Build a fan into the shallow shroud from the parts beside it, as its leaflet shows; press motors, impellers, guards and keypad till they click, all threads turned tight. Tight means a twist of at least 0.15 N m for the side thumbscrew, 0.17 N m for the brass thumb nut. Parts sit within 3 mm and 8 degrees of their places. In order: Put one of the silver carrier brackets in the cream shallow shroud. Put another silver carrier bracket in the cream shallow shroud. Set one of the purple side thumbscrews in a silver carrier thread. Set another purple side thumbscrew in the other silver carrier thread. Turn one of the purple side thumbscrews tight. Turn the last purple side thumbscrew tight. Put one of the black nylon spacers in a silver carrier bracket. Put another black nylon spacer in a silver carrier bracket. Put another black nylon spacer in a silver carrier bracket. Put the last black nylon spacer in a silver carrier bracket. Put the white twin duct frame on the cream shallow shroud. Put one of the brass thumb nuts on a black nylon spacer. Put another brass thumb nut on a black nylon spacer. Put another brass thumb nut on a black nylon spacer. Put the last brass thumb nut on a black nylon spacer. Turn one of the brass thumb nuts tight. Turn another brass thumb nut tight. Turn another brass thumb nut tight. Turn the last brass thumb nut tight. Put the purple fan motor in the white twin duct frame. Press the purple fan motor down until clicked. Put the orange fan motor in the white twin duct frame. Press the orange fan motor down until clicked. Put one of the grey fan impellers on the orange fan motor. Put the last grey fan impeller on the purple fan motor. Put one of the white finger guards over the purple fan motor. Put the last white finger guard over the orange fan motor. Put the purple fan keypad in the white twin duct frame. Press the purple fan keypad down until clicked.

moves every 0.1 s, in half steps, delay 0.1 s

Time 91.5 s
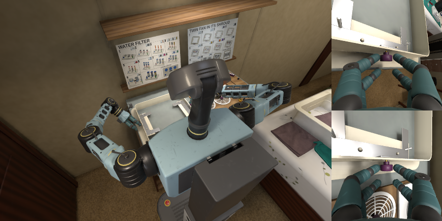C546 R538700452445576536468442575024t519480631i519520631m481520631r481481631e628631392 L441700408569568476532441426023t519519631i519480631m481481631r481519631e412644347

R499498496498500499500t500504499i500492497m500493498r500507497 L499502496501500503500t500494498i500511497m500508497r500492497
R497496495481500492500t500509497i500484494m500486495r500515494 L501500496520500510500t499489495i500519493m500515493r500485493
R497494497465500485500t500513495i500479491m500482492r500519491 L501496496536500518500t499487495i500520492m500517493r500483493e446474444
R494492498443500476500r500514494 L504494495559500526500t500486495i500521492m500513495r500487495
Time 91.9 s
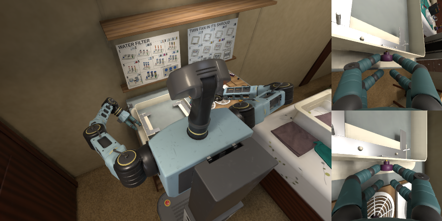C546 R538700451444574537469440573021t519481631i519518631m481513629r481488629e628631391 L441701408569567474532439427020t519517630i519481631m481489628r481511628e413644348

R494490498422500468500t500514495i500479492m500491496r500509496e440514580 L504492495578500532500
R494492500405500462500 L504492495595500540500
R495492503398500458500 L504492495604500543500
R497496503398500458500 L504494495604500543500
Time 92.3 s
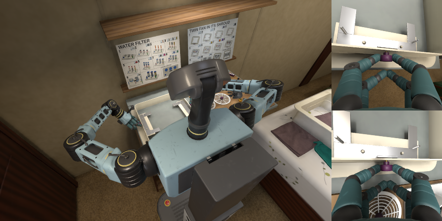C546 R538700451458591504462478590019t519482630i519517630m481507627r481495626e620633402 L441701408555583504540478411019t519516630i519481631m481494627r481506627e401639331

R496500505404498460500 L504498495597502538500
R499502504419498465500 L501500496582502532500
R499502502437500472500 L499502496566502524500t500489496m500507497r500494497
R500502500460500481500 L497502497543502515500
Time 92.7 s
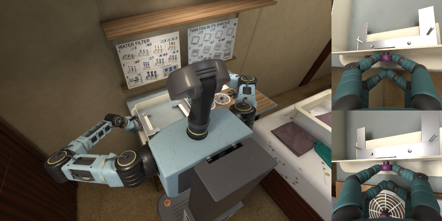C546 R538700451479585452463538584019t519482630i519517631m481507627r481495626e596638418 L441701409534579551537538415019t519516630i519481631m481494627r481506627e396638312

R501502498476500489500 L499500498526502510500i500520492m500506497
Li500519492r500495497
Lt500489496m500505497
Lr500495498
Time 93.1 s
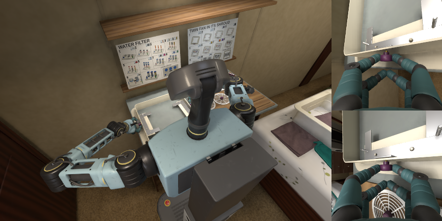C546 R538700451486576436467557575019t519482630i519517631m481507627r481495626e584640422 L440701410529570566533557425019t519516630i519481631m481494627r481506627e396639306

hold
Lt499488496i500521492m500507497r500493497
hold
R501498498502500501500t500507498i500489496m500496498r500504498 L501498498498500499500t500494498i500511496m500504498r500496498
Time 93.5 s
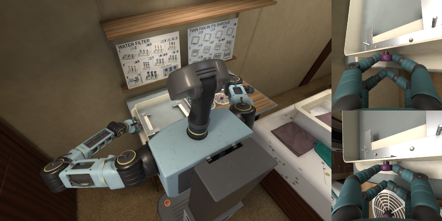C546 R538700451486576436467557575019t519482630i519517631m481507627r481495626e584640422 L440701410529570566533557425019t519516630i519481631m481494627r481506627e396639306

R499498496506500502500t500501500i500501500m500501500r500501500 L501498496495500496500t501500500i500499500m500500499r500501500
R500496494519500508500t500498500i500502500m500502500r500498500 L501496496481500492500t500502500i500498500m500498500r500502500
R499492491539500516500t500496500i500504500m500504500r500496500 L504492495461500484500t500504500i500496500m500496500r500504500
R499490489565502526500r500496500 L505490497435500474500t500504500i500496500m500495501r500505501
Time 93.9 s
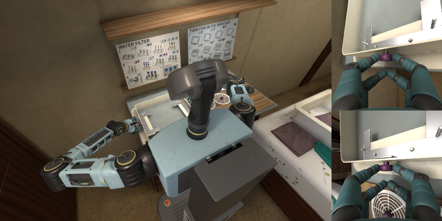C546 R538700451485579441466552578023t519480631i519519631m481509627r481494627e586640421 L440701409531573562534552422023t519518631i519479631m481493627r481508627e395639307

R500488487593502539500t500499500 L506492500407500461500i500497500m500495501r500505501
R502490486613500547500i500501500m500505501r500495501 L506494502387500453500i500499500m500491502r500509502e534498640
R504494489624500553500i500501500m500508503r500491503 L504496501377500445500t500501500m500490503r500509503
R504498489616498550500r500491503 L501496502384502450500i500501500m500491503r500508503
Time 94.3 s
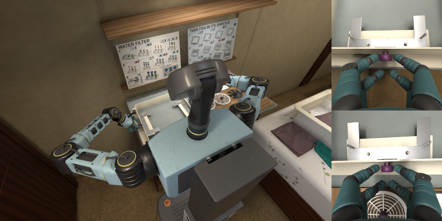C546 R538700450466593489461497592028t519478631i519522631m481513628r481489627e611635410 L441701408549585519541497409030t519522631i519476631m481485628r481515629e397638321

R504502493597498545500t500499500i500501500m500506502r500492502 L500500500402502457500m500494502r500506502
R502502494572496533500t500504500i500495500m500499501r500500502 L498502499430500470500t499496500i500505500m500502501r500497501
R501502496544498522500i500495500m500498501 L499504497455500482500i500505500
R501500496522498511500r500502501 L499504496t500496500i500505500
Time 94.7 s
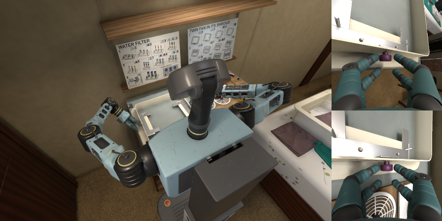C546 R538700451445576535468441574024t519480631i519520631m481518630r481482630e627631393 L441700408569568476532441425026t519520631i519478631m481480631r481519631e410642346

R499500496505500504500t500501500i500497499m500499500r500501500 L502504494494500498500t500499500i500503499m500501500r500498499
R499498496489500496500t500506498i500489496m500491497r500509497 L501500496511500505500t500496498i500509497m500507497r500493497
R497494495472500489500t500511496i500481492m500484493r500516493 L501498496527500513500t500491497i500517494m500515494r500485494
R497492497452500479500t500512495i500479491m500483492r500517492 L501494496548500521500t500488495i500520491m500518492r500482492
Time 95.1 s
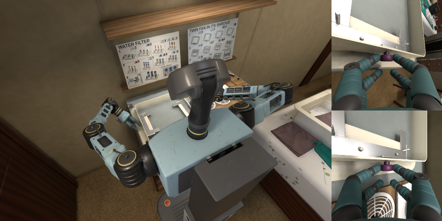C546 R538700451443574537469439573020t519482631i519518631m481513629r481487629e629631391 L441701408569567474531439427021t519518630i519481631m481485630r481513629e414644349

R494490498432500471500t500514495i500479491m500487494r500513494 L504492495568500529500i500519492m500513494r500487494
R494490498415500463500m500491496e424518592 L504492495587500537500t500487495i500521491m500509496r500491496e424464378
R495492503402500459500e396518608 L504492495600500541500t500488496
R494496505398498458500 L504494495604500543500
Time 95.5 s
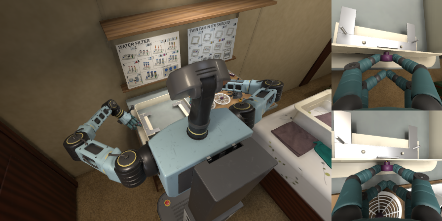C546 R538700451461592497461487591019t518483630i519518630m481506627r481494627e618634404 L441701408552585510540486409019t519516630i519482631m481494627r481505627e400638329

R496498505400500459500 L502496494603500540500m500509496
R497500503411500462500 L499498496591502536500
R499502504426500469500 L499500496575502529500
R499504502448500478500t500506498i500489496m500496498r500504498 L499500496554502521500t500494498i500511496m500505498r500496498
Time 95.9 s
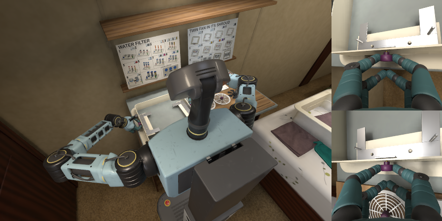C546 R538700451479585452463538585019t518483630i519518630m481506627r481494627e600637417 L440701409534579551537539416019t519517630i519482631m481494627r481505627e396637313

R500502500469500486500t500499500i500499500m500499500r500499500 L499500498534502511500t500500499i500499500m500499500r500499500
Rt500498500i500502500m500502500r500498500 L499500498515502505500t500502500i500498500m500498500r500502500
R501500496501500498500t500496500i500504500m500504500r500496500 L501498496502500501500t500504500i500496500m500496500r500504500
R501498496517500505500i500504500m500504500 L503496497483500493500r500504500
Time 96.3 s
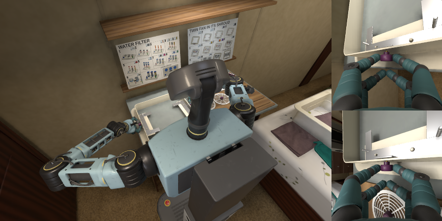C546 R538700451486576437467556576023t518481630i519520631m481507627r481492627e585640421 L440701409529570565533556424023t519519630i519480631m481492627r481507627e395638307

R502494494540500514500t500498500 L507490498463500484500
R500492492566500524500i500501500m500508502r500492502 L506490500435500474500t500501501m500492502r500509502
R501490490593502537500m500510503r500490503 L508492502407500461500t500501501m500490503r500511503
R502492488613502547500t500499500m500510503r500490503 L506494502387500453500t500501501m500490503r500510503
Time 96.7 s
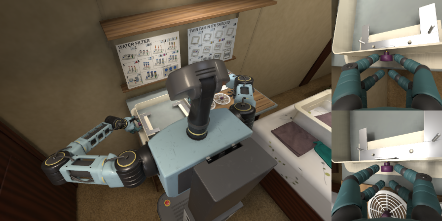C546 R538700450479588457463533587028t518478630i519523631m481513628r481487628e596638418 L440701409536580547538533414028t519522630i519477631m481486628r481513628e395637311

R504494489624500553500m500507502r500493502 L504496501377500445500m500493502r500507502
R504496489616498550500 L500496500384502448500t500501500r500504501
R505500491599498545500t500500501m500503501r500497501 L498502499403500455500r500503501
R502502492571496534500t500504501i500496501m500497501r500503501 L498504499430500470500t500495500i500504500m500503501r500496501
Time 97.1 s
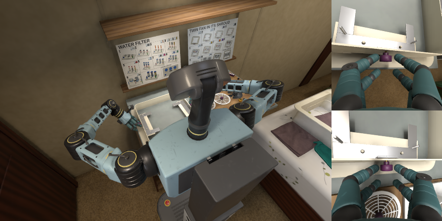C546 R538700451453586519464461585029t518477630i519523631m481521630r481479630e622633400 L441701408562578491537461416030t519523631i519477631m481478630r481522631e403639335

R501502496544496522500i500496500 L499506497455500482500t500495500
R501502496522498511500t500505500i500495500m500495500r500505500 Lt500495500i500504500m500504500r500495500
R499500496505500504500i500497499m500497499r500503499 L499502496494500498500t500499500i500501500m500502500
R497498495490500497500t500506498i500491497m500491497r500509497 L499500496510500507500t500495498i500509497m500508497r500491496
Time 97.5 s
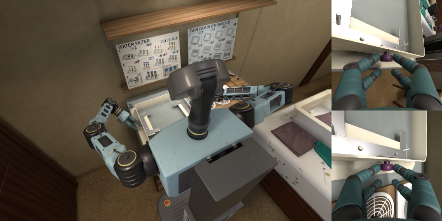C546 R538700451442572539469437571022t518481631i519519631m481518631r481482631e629631391 L441701408571565472531437429023t519518631i519480631m481481631r481518631e414644350

R497494495474500488500t500511496i500483494m500485494r500515494 L501498496527500513500t500490496i500517494m500516494r500484493e459476462
R496492499452500479500t500513494i500478491m500482492r500518492 L504496495548500521500t500487495i500520492m500518492r500482492
R494490498432500471500m500487494r500513494 L504492495568500529500
R494490500413500465500t500514495i500478491m500491496r500509496e423516594 L504492495585500537500t500487495i500521491m500509496r500491496
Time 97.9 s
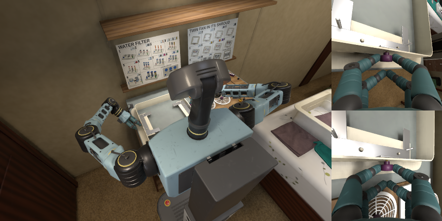C546 R538700451449582526465452581019t518483630i519518631m481506626r481494626e627631393 L441701408564575484535453419019t519516630i519481631m481493627r481505626e409641345

R493492502402500459500 L506492495598500541500
R494494505396500457500 L504494495604500543500i500522491
R496498505398500458500 L504496495602500542500t500488496
R497500503411500464500 L502496494591502536500
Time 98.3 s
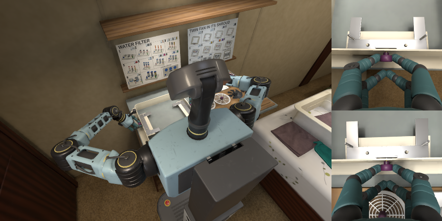C546 R538700451470592476461511591018t518483631i519517631m481506627r481494627e612635409 L441701409543585530540511409019t519516630i519481631m481493627r481505626e398636323

R499502504428500469500i500480492m500492497r500508497 L499500496575502527500
R499502502448500478500 L499500498555504519500
R500502500469500484500t500513495i500481492m500494497r500506497 L497502497534502512500
R501502498484500491500t500511496i500483494m500495498r500505498
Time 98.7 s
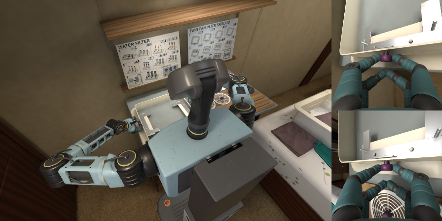C546 R538700451484578440466553578018t518483631i519517631m481506627r481494627e589639420 L440701409530572562534553422019t519516630i519481631m481493627r481505626e395637309

Ri500484494m500496498r500504498 L499500498508500502500
Rt500510497i500485495m500497499r500503499
Rm500498499r500502499
Rt500509497i500486495
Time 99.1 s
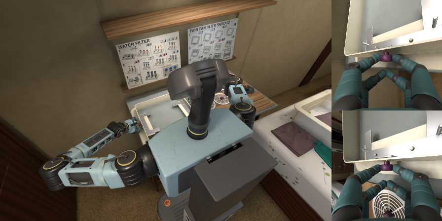C546 R538700451486576436468557575019t518483631i519518631m481506628r481494628e584640422 L440701410529569566533558425019t519516630i519481631m481493627r481505626e395637307

Ri500487495m500499499r500501499
Rt500506498i500491497m500499500r500501500 L499498498498500499500t500490497i500516494m500507497r500494497
R499498496504500501500t500502499i500497499 L499498498496500499500t500497499i500506498m500502499r500498499
R499498496511500504500t500499500i500501500m500501500r500499500 L499496496489500496500t500501500i500499500m500499500r500501500
R498494493530500511500t500497500i500503500m500503500r500497500 L503492497472500489500t500503500i500497500m500497500r500503500
R499492491550500520500t500495500i500505500m500505500r500495500 L505490497450498480500t500504500i500496500m500496500r500504500
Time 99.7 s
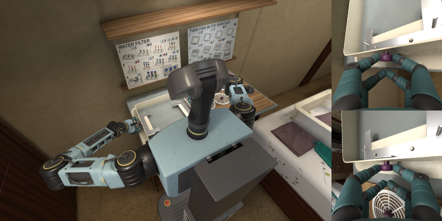C546 R538700451485578439467554577022t518481631i519519631m481508628r481492628e588639421 L440701409530571563533554423022t519518631i519480631m481492627r481506627e395637308

R499490489580500533500t500495500i500506500m500511502r500489502 L506490500420498467500
R502490488604500544500t500498500m500511502r500489502 L506494500396500456500i500499500m500496501r500504501
R504492489620500552500i500501500m500510502r500490502 L504496501380502446500m500492502r500509503
R504496487622498552500i500499500 L502496501379502446500t500501500m500491503r500511503
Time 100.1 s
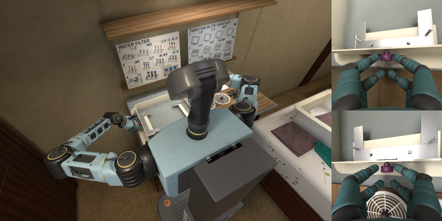C546 R537700451473592472461516591032t518476631i519524631m481516629r481484629e607636413 L440701409541584534540516410029t519521631i519477631m481489627r481510627e396635319

R503498490607498548500m500504501r500496501 L500498500393500452500m500492503r500510503
R502500492586498539500t500505500i500495500m500497501r500503501 L500502500415500463500t500496500i500505500m500500502r500500502
R502502494556498528500m500497501r500503501 L501504498443500476500r500498501
R501502496533498516500t500505500i500495500m500496500r500504500 L501504498467500486500i500502500
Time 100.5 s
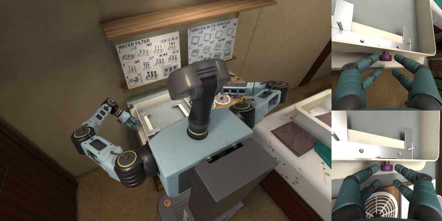C546 R538700451448580529466449579029t518478631i519523631m481521631r481479631e626632394 L441700408566573482534449421027t519521631i519478631m481480631r481519630e408640344

R499502496512498508500t501500500i500495500m500496500r500504500 L499504496487500496500t500501500i500501500m500501500
R499498496498498499500t500503499i500495499m500495499r500505499 L499502496501500503500t500496498i500509497m500508497r500492497
R497496495481500492500t500509497i500488496m500488496r500512496 L499500496520500510500t500491497i500517494m500515494r500485494
R497494497463500484500t500514495i500480492m500482492r500518492 L502498494536500518500t500488496i500521492m500519492r500482492e446470446
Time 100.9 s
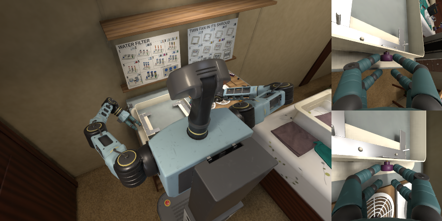C546 R538700451442572539469437571023t519481631i519520631m481516631r481484631e628631391 L441701408570566472531437429022t519519630i519480631m481484631r481515630e414643350

R496492499443500476500i500480491m500484492 L502494494559500526500m500513494
R494490498422500468500t500515494i500478491m500489494r500511494e437516581 L504492495578500532500t500487496i500521492m500510496r500491496
R494490500407500461500i500479492m500491496r500509496e408516603 L506492495593500539500m500509496
R495492503398498458500 L506492495602500542500i500521491
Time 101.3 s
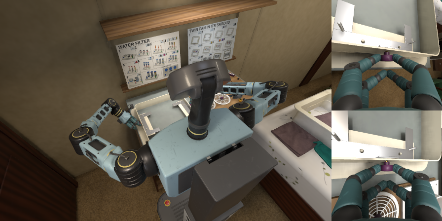C546 R538700451452586516464464586019t519483631i519518630m481506626r481494627e624633398 L441701408560580493538464415019t519517630i519482631m481494627r481506627e404637338

R496496505398498458500 L504496495604500543500
R496500505402500459500 L502498494599502539500
R496502505419500465500 L502500494582502532500
R499502504437500472500t500511496i500485494m500494497r500507497 L499500496566502524500t500491497i500517494m500507497r500493497
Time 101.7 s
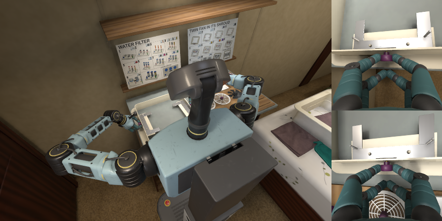C546 R538700451475589463461526589019t519483631i519518631m481506627r481494627e603636415 L441701409538583541539526412019t519517630i519482631m481494627r481506627e396634316

R500502500460500481500t500504499i500495498m500498499r500502499 L499502498543502515500t500497499i500506498m500502499r500498499
R501502498476500489500t500499500i500501500m500501500r500499500 L499500498525502508500t500501500i500499500m500499500r500501500
R501500498493500496500t500497500i500503500m500503500r500497500 L501500498508502502500t500503500i500497500m500497500r500503500
R501498496508500500500t500495500i500504500m500505500r500495500 L501498498494500498500t500504500i500495500m500495500r500505500
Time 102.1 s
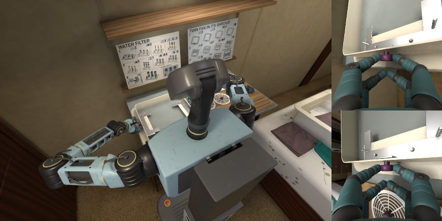C546 R538700451485577438467556576021t518482631i519519631m481507627r481493627e585640421 L440701409530570565533556424021t519518630i519481631m481493628r481507627e395636308

R500494494529500509500t500495500i500505500m500511502r500489502 L505494497472500489500m500496500r500504500
R500492492550500520500t500497500i500502500m500512503r500488503 L507490498450498480500i500499500m500492501r500508501
R501490490580500533500t500499500m500510503r500490503 L508490500420500467500m500491503r500509503
R502490488604500544500m500507502r500493502 L510492503396500456500t500501501m500491503r500509503
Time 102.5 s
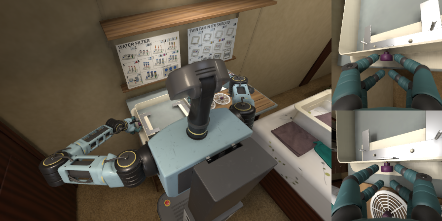C546 R537700450483583447464545582031t518476631i519524631m481516629r481484629e593638419 L440701409533576556536545418029t519522630i519476631m481488628r481512628e395635311

R504492489620500552500 L506494502380502446500m500493502r500507503
R504496489624500553500 L502496501379500446500m500495501
R503500490609500548500 L498500499393500452500r500503501
R502500492586498539500t500505500i500495500m500496500r500504500 L498502499415500463500t499495500i500505500m500504501r500496500
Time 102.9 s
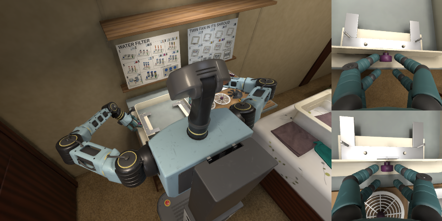C546 R538700451459591505462477590031t518476631i519523631m481522631r481478631e620634402 L441701408556583503539477411029t519523631i519477631m481479631r481521631e401636333

R502502494556496528500 L499504498443500476500m500504501r500495500
R501502496533496516500t500505500r500504500 L499504496467500486500t500494500i500505500m500505500r500495500
R499500496512498508500t500502500r500501500 L499504496487500496500t500498499i500503499m500502499r500498499
R499498496498500499500t500504498i500492497m500493498r500507498 L500502494501500503500t500494497i500510496m500509496r500491496
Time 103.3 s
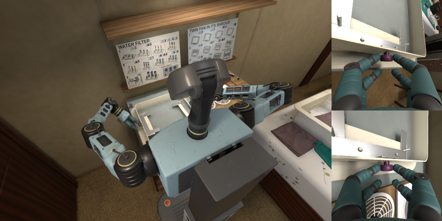C546 R538700451443573538469438572023t518481631i519520631m481519631r481481631e628631391 L441701408570566473531438428022t518518631i519480631m481482631r481518631e414642350

R497496495481500492500t500509496i500484494m500486495r500514495 L499500496520500510500t500489495i500518492m500516493r500484493
R497494497463500484500t500513495i500479491m500482492r500519492 L501496496536500518500t500488495i500520492m500517493r500483493e447470448
R496492499441500475500m500486494r500514494 L503494497559500525500t500487496i500521492m500513495r500487495
R494490498422500468500t500513495i500480492r500509496e440512580 L506492495578500532500r500492497
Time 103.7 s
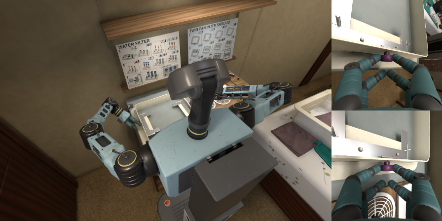C546 R538700451445577533467444576019t518482630i519518630m481507627r481493627e627631393 L441701408567571478533444424019t519517630i519482630m481494627r481506626e410640347

R494490500407500461500 L506492495595500540500
R495492503398500458500 L506492494602500542500i500521491
R496496505396500457500t500513496 L506494494604502543500
R496500505404500460500 L504496495597502538500t500489496i500519492m500506497r500494497
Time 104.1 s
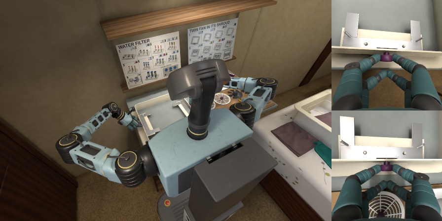C546 R538700451467593483461503592019t518483630i519518630m481506626r481494626e609635412 L441701409546586524541503409019t519516630i519482631m481494627r481506627e397634321

R496502505419500465500 L501498496582502532500t500490496i500518493m500505497r500495497
R499502504437500472500 L499500498564502524500i500517494m500504498r500496498
R500502500460500481500 L497502497543502515500
R501502498476500489500 L497502497525502508500i500518493m500505498r500495498
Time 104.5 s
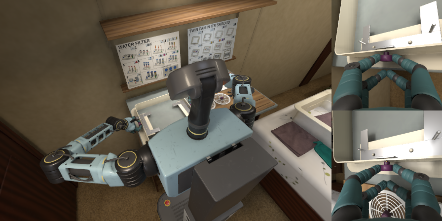C546 R538700451482581445465547581019t518483630i519518630m481506626r481494626e591638420 L441701409532575558535547419019t519517630i519482631m481494627r481506627e395635310

L499502498511500504500t500489496i500520492m500506497r500494497
Lm500507497r500493497
L499500498
hold
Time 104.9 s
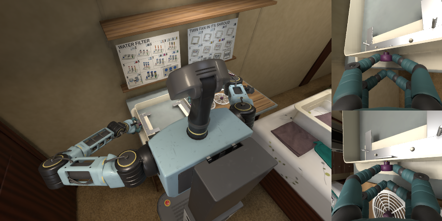C546 R538700451486576436467557575019t518483630i519518630m481506626r481494626e584640422 L440701410529569566533557425019t519516630i519482631m481494627r481506627e395636307

hold
R501498498504500501500t500506498i500489497m500496499r500504499 L499498498496500499500t500494498i500510496m500503498r500497498
R499498496511500504500t500501500i500501500m500501500r500501500 L501496496489500496500t499500500i500500499m500500499r500500499
R500494494530500511500t500498500i500502500m500502500r500498500 L503492497472500489500t500502500i500498500m500498500r500502500e501478532
R499492491550500520500t500496500i500504500m500504500r500496500 L505490497450500480500t500504500i500496500m500496500r500504500
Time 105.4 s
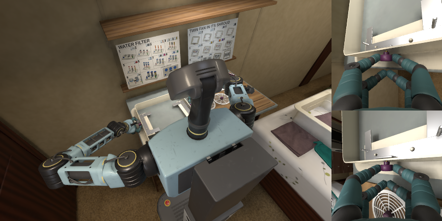C546 R538700451486577438467555576020t518482631i519519631m481507627r481494627e585640421 L440701409530571564533555424020t519517630i519481631m481493627r481507627e395636308

R499490489580500533500t500496500r500496500 L504490499420500467500t500505500i500495500m500490502r500509502
R500490487604500544500t500498500 L506494502396500456500t500506500i500497500m500488503r500511503
R502492486620500552500m500505501r500494501 L506494502380500446500t500502500i500499500m500489503r500511503
R504496489622500552500t500499500m500508503r500491503 L504496501379500446500i500501500r500508502
